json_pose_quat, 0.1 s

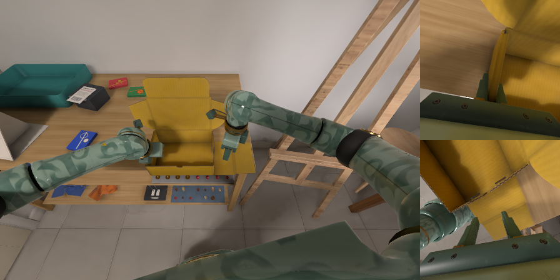R 444 -157 79, -1 9 -100, 86 -50 -5, 50. L 532 114 23, 41 -9 -91, -22 -98 0, 9. Base. Head -13 53. Camera 130 -17 586, 59 -14 -80, -23 -97 0
{"right": {"position": [0.444, -0.157, 0.079], "rotation": [0.041, -0.867, -0.497, -0.019], "gripper": 0.050}, "left": {"position": [0.532, 0.114, 0.023], "rotation": [0.022, 0.970, -0.107, 0.216], "gripper": 0.009}, "base": [0.000, 0.000, 0.000], "head": [-0.230, 0.921]}

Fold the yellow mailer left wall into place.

{"right": {"position": [0.437, -0.166, 0.081], "rotation": [0.068, -0.900, -0.430, -0.030], "gripper": 0.043}, "left": {"position": [0.532, 0.114, 0.015], "rotation": [0.022, 0.970, -0.106, 0.219], "gripper": 0.000}, "head": [-0.230, 0.919]}
